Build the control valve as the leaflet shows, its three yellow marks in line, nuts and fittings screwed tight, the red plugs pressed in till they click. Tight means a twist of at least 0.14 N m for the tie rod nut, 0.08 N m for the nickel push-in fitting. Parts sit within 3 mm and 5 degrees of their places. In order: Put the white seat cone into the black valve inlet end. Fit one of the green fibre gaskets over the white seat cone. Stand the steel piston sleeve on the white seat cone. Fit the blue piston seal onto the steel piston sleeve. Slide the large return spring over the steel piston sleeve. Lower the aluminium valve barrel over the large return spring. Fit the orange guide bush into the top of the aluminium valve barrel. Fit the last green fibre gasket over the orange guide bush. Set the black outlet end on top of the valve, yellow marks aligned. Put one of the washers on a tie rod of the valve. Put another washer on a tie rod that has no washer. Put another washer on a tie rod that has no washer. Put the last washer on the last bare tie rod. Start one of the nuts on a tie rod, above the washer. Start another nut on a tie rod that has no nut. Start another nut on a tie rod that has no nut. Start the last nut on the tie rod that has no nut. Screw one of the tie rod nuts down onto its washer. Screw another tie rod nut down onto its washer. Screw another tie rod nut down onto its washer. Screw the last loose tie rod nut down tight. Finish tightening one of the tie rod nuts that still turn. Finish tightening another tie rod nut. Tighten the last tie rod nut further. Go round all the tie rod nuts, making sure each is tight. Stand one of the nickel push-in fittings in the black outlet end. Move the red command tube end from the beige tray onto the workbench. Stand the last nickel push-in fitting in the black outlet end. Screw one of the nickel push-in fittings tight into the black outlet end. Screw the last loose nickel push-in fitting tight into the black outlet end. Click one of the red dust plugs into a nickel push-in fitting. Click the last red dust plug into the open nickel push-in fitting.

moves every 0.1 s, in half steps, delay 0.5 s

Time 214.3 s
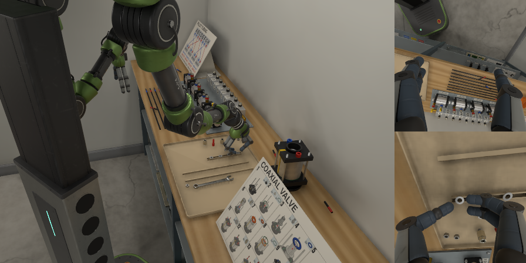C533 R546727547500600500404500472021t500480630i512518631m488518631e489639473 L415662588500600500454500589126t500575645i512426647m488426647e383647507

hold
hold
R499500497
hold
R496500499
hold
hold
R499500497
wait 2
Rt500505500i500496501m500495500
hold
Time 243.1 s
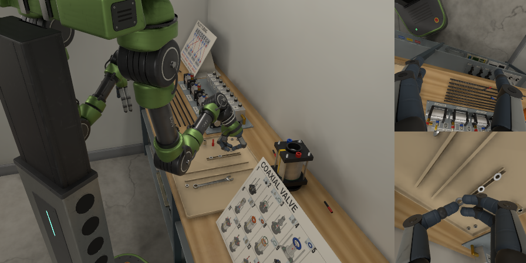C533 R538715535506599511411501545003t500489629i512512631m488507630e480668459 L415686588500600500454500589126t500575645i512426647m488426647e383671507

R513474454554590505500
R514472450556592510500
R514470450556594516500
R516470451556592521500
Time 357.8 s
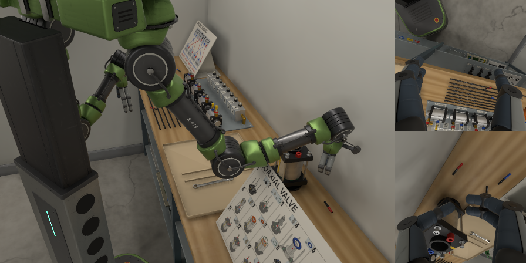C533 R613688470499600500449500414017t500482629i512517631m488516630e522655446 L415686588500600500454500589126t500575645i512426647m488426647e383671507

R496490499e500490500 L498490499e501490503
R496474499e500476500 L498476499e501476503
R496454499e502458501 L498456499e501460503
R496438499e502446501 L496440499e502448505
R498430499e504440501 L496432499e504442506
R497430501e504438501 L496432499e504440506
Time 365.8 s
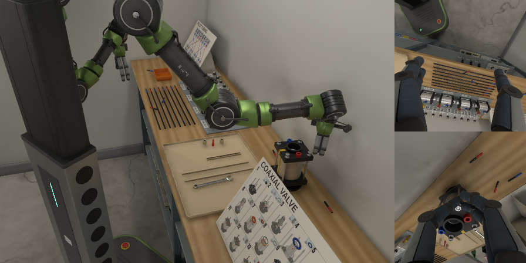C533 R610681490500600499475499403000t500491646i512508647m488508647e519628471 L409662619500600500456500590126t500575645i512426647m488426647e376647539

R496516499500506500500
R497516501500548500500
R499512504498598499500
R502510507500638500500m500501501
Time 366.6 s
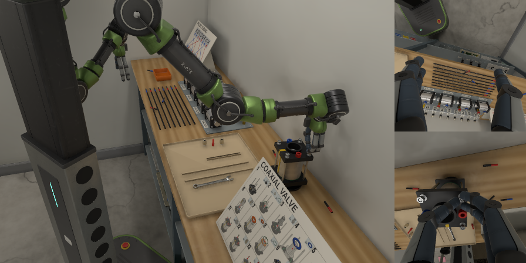C533 R605682494500600500518500402000t500491646i512508647m488507646e522625472 L409662619500600500456500590126t500575645i512426647m488426647e376647539

R494492498503474497500
R492484504503396497500m500498499
R493484508501356498500m500495497
R493494508503340499500m500496497
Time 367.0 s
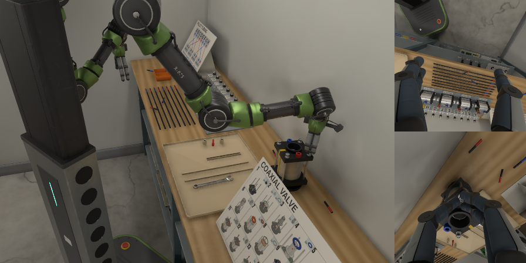C533 R606683495498600498445498416000t500491646i512508647m488507646e512633473 L409662619500600500456500590126t500575645i512426647m488426647e376647539

R490506503503350499500m500498499
R494514498504430499500
R498516495504526499500
R503510499502606501500m500502501
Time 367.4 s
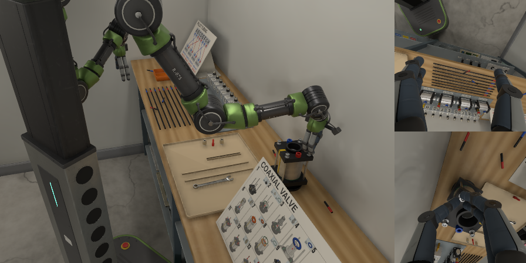C533 R606682494498600499435498424002t500491646i512508647m488511649e509634473 L410662619500600500456500590126t500575645i512426647m488426647e376647539

R505506504500646500500m500505502
R505502504500662500500m500509504
R506500502501652496500m500512505
R501494498503572497500m500511505
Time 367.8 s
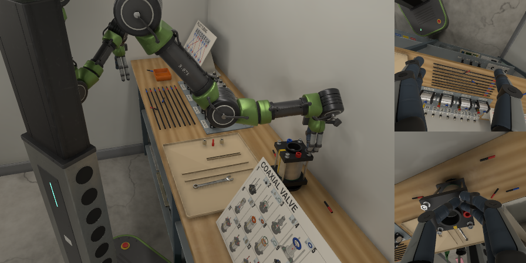C533 R605682495500600498500498400000t500491646i512508647m488507646e519627473 L409662619500600500456500590126t500575645i512426647m488426647e376647539

R496486499504476495500m500502501
R494482504503396497500i500500499m500495498
R495482509503356499500m500493497
R495494509503340499500m500494498
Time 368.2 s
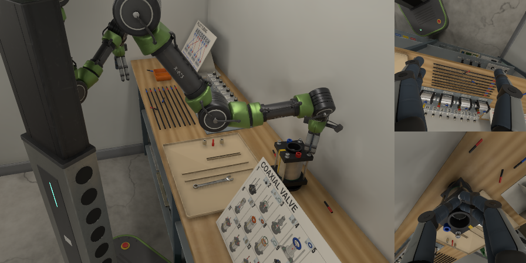C533 R606683495498600498446498416000t500491646i512508647m488507645e512633473 L409662619500600500456500590126t500575645i512426647m488426647e376647539

R491508501503350499500
R492516497504430499500i500500501
R498516495503526499500
R503512499502606501500
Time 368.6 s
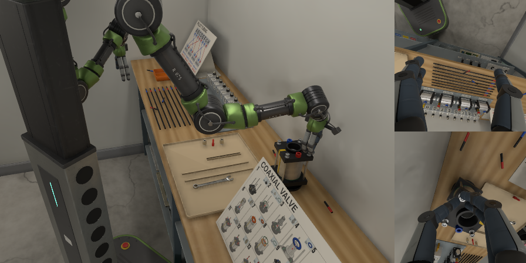C533 R606682494499600499435498424003t500491646i512508647m488514649e509634473 L410662619500600500456500590126t500575645i512426647m488426647e376647539

R505506504500648500500m500502501
R505502504501664498500m500505503
R506500502501652496500m500507505
R501494498504570495500m500506504
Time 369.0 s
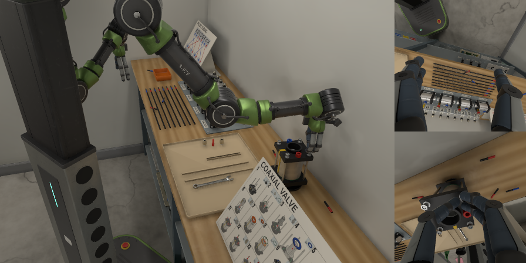C533 R605682495500600499504499400000t500491646i512508646m488508646e519627473 L409662619500600500456500590126t500575645i512426647m488426647e376647539

R494486500503474497500m500501501
R492482504503396497500i500501500m500496498
R495482509503356499500m500494496
R495494509503340499500i500500499m500496497
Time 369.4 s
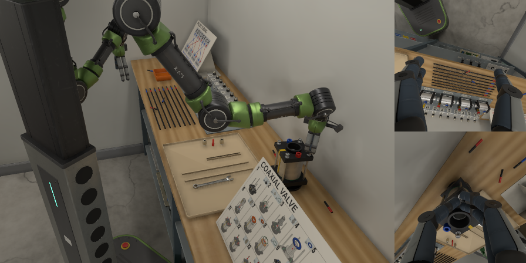C533 R606683494498600498446497416000t500491646i512508647m488507646e512633473 L409662619500600500456500590126t500575645i512426647m488426647e376647539

R492508504503352499500m500499499
R494516498504432499500
R498516495503528499500
R503508497503606499500i500500501m500503502
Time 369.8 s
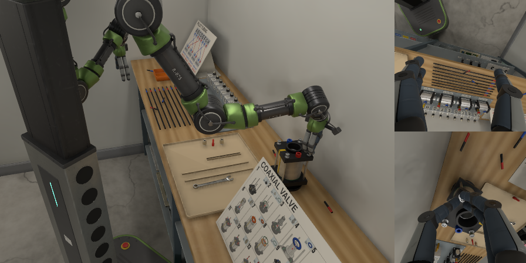C533 R606682494498600499436498424002t500491646i512509647m488511649e509634473 L410662619500600500456500590126t500575645i512426647m488426647e376647539

R506502502500648500500m500506504
R508498501501662498500i500500502m500510505
R505496498501652496500i500502503m500512505
R499492496501570496500i500504503m500512504
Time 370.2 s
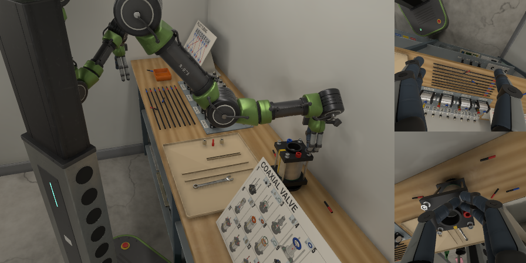C533 R605683495500600499504499400000t500491646i512508646m488506645e520627473 L409662619500600500456500590126t500575645i512426647m488426647e376647539

R492486497503476497500i500506502
R492482504503396499500i500508501m500502499
R495484509503356499500i500508499m500494497
R496494507503340499500i500502498m500491496
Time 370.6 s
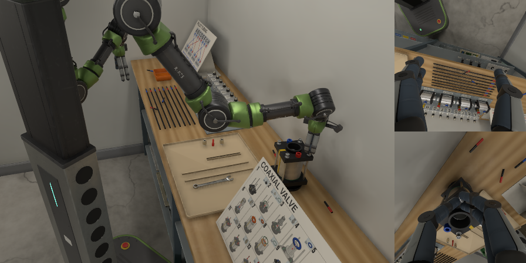C533 R606683495499600499455498411000t500491646i512506646m488506646e512633473 L409662619500600500456500590126t500575645i512426647m488426647e376647539

R493508502504352499500i500497499
R494516498504432499500m500495499
R498516495503528499500i500496500
R503508499501606498500
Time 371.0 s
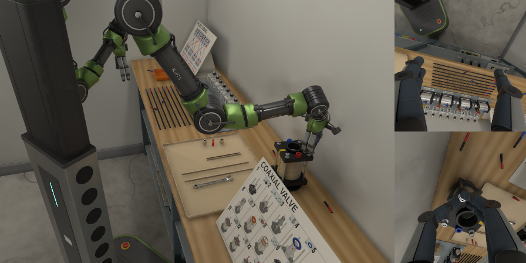C533 R606683494499600499429498429006t500491646i512509648m488518651e509634473 L410662619500600500456500590126t500575645i512426647m488426647e376647539

R507500504501646498500i500497500m500498500
R507496504501662498500i500497500m500498500
R506492502501652496500t500501499m500497499
R501488498503570497500m500496498
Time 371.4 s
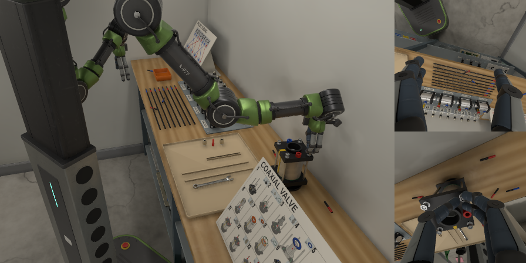C533 R605683495500600499500499400003t500491646i512511647m488510647e520627473 L409662619500600500456500590126t500575645i512426647m488426647e376647539

R496484499504476495500i500499499m500495497
R496482505503396497500i500501499
R497482509501356498500i500502499m500501501
R495494509503340499500i500504499
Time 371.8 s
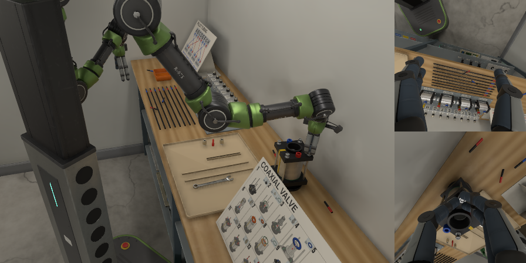C533 R606684494498600498446498416001t500491646i512508647m488509647e511633473 L409662619500600500456500590126t500575645i512426647m488426647e376647539

R492508504503350499500t500499501i500502501m500503502
R492516497504432499500i500500501
R498516495503528499500
R503510499503606499500m500503501
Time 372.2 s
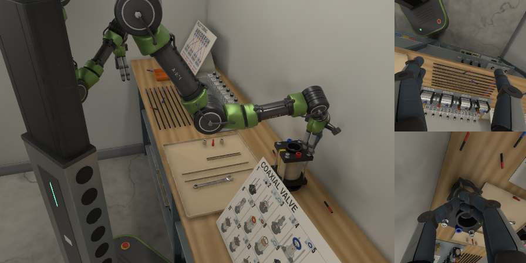C533 R606683494499600499435498424000t500492645i512507646m488505645e509634473 L410662619500600500456500590126t500575645i512426647m488426647e376647539

R505506504500646500500m500506503
R506504502501662498500m500510505
R503502499501652496500m500511505
R500496500503572497500m500510505
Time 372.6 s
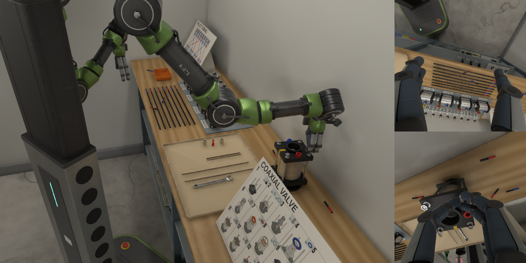C533 R605683495500600499504499400000t500491646i512509646m488506646e520627473 L409662619500600500456500590126t500575645i512426647m488426647e376647539

R499488504503476497500
R495488502503396499500m500502501
R492490499503364499500m500495498
R492492497503388497500i500498499m500493497
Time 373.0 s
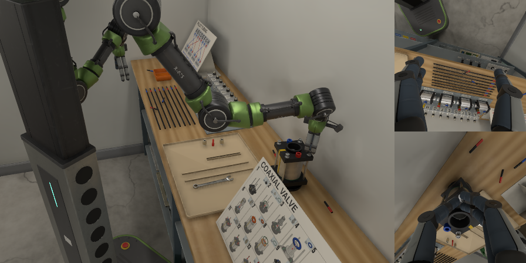C533 R606683495498600498446498416000t500491646i512508647m488507646e512633473 L409662619500600500456500590126t500575645i512426647m488426647e376647539

R494494498
Rm500496499
Ri500501500m500498499
Ri500501500
